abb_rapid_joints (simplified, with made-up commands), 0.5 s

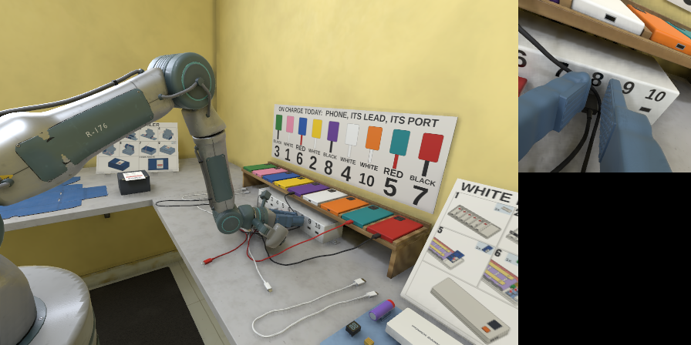R joints -40 58 107 -149 65 -13, 650 374 47, 96 20 -21, 22 -97 8, 15. Torso joints 143. Base. Camera 357 -332 426, 20 94 -28, 98 -20 4
MoveAbsJ [-40.5,57.7,107.3,-148.6,65.2,-12.8], v10, fine, tool0;
g_MoveTo 15.0;
Set_torso [143.4];
Set_base [0.0,0.0,0.0];

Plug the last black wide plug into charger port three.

MoveAbsJ [-43.8,52.7,116.8,-145.9,69.4,-10.8], v150, fine, tool0;
Set_base [-0.2,0.0,0.0];
